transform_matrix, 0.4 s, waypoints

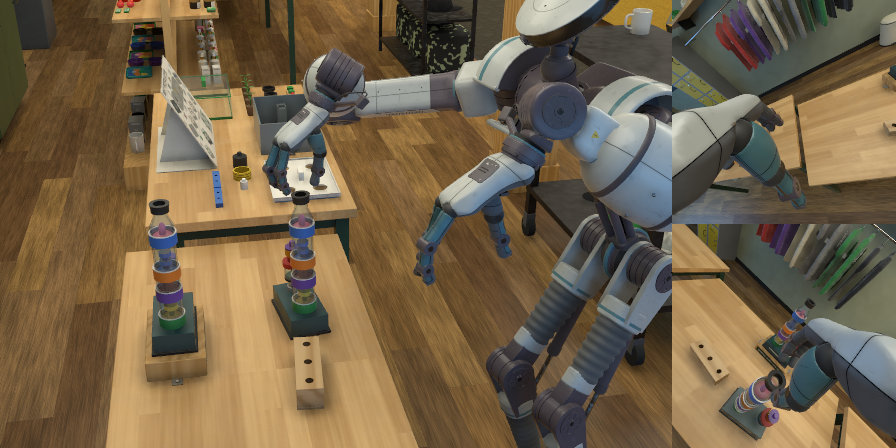R 662 -178 376, 0 1 -100, 100 5 0, 53, tips 21 21 153, 34 95 155, 9 95 154. L 662 458 503, 1 0 -100, -100 0 -1, 119, tips 22 14 152, 30 -130 154, 6 -130 154. Base. Camera 1311 1374 1123, -38 -81 -45, -90 43 -1
right matrix: -0.051 0.999 0.001 0.662 0.999 0.051 0.006 -0.178 0.005 0.002 -1.000 0.376; gripper: 0.053; thumb: 0.021 0.021 0.153; index: 0.034 0.095 0.155; middle: 0.009 0.095 0.154
left matrix: -0.001 -1.000 0.009 0.662 -1.000 0.001 0.003 0.458 -0.003 -0.009 -1.000 0.503; gripper: 0.119; thumb: 0.022 0.014 0.152; index: 0.030 -0.130 0.154; middle: 0.006 -0.130 0.154
base: 0.000 0.000 0.000

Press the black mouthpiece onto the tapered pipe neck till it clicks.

right matrix: -0.051 0.999 -0.003 0.657 0.998 0.051 0.025 -0.176 0.025 -0.001 -1.000 0.384; gripper: 0.045; thumb: 0.021 0.026 0.153; index: 0.034 0.090 0.155; middle: 0.009 0.091 0.154
